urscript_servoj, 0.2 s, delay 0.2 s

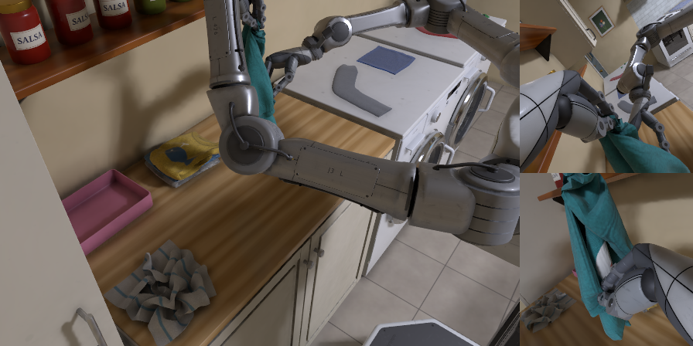R joints 83 52 -78 89 -64 24 -148, 657 46 310, -21 72 -66, 93 35 8, 0, tips 19 50 131, 22 62 135, 6 58 134, -11 56 132. L joints 82 37 -18 75 106 -92 -28, 692 74 494, 1 -34 -94, -3 94 -35, 0, tips 19 -53 131, 27 -62 137, 6 -60 136, -11 -52 131. Torso joints 768. Base. Camera 65 828 915, 47 -58 -67, -78 -63 0
servoj([1.4438, 0.9117, -1.3659, 1.5535, -1.1084, 0.4201, -2.5797]) # right
rq_move(255) # right
set_thumb([0.019, 0.050, 0.131]) # right
set_index([0.022, 0.062, 0.135]) # right
set_middle([0.006, 0.058, 0.134]) # right
set_ring([-0.011, 0.056, 0.132]) # right
servoj([1.4362, 0.6532, -0.3188, 1.3017, 1.8473, -1.6039, -0.4804]) # left
rq_move(255) # left
set_thumb([0.019, -0.053, 0.131]) # left
set_index([0.027, -0.062, 0.137]) # left
set_middle([0.006, -0.060, 0.136]) # left
set_ring([-0.011, -0.052, 0.131]) # left
set_torso([0.768])
set_base([0.000, 0.000, 0.0000])

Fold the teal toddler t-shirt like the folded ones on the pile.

set_thumb([0.022, 0.078, 0.115]) # right
set_index([0.021, 0.040, 0.125]) # right
set_middle([0.006, 0.048, 0.130]) # right
set_ring([-0.011, 0.055, 0.132]) # right
set_thumb([0.022, -0.080, 0.115]) # left
set_index([0.020, -0.036, 0.124]) # left
set_middle([0.006, -0.047, 0.129]) # left
set_ring([-0.011, -0.053, 0.131]) # left
set_base([0.000, 0.000, 0.0003])
